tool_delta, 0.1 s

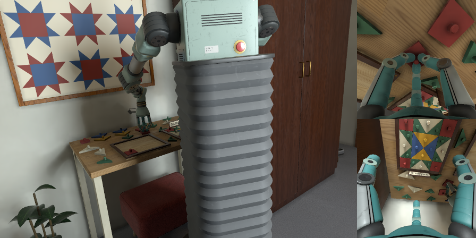R 30 228 1456, 0 100 0, -98 0 -18, 142, tips 0 -82 147, 71 41 147, -71 41 147. L -255 436 1467, 0 100 0, -22 0 98, 9, tips 0 12 148, 11 -6 147, -12 -7 147. Base. Camera 462, -2 26 97, 100 9 0

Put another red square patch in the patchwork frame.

R500500500500500500500 L499500499500500500491t500497497i495503496m506503496
